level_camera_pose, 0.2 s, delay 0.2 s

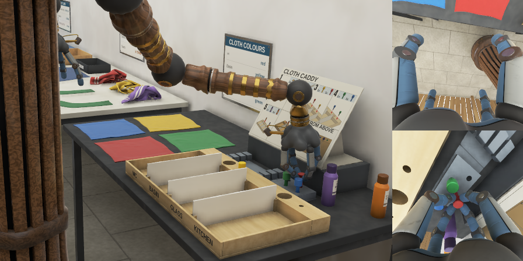R 369 627 1627, 13 99 8, 93 -15 34, 21, tips 0 -19 178, 20 0 178, 1 21 178, -19 1 178. L -531 412 1982, 0 100 0, 99 0 -14, 195, tips 0 110 179, 110 0 179, 0 -110 179, -110 0 179. Base. Camera 1521, 1 29 96, 100 -3 0
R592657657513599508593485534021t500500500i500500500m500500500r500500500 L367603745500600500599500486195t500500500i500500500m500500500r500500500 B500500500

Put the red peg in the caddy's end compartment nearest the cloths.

R592656657514599508593485534006t500512493i481500489m500482490r517500490
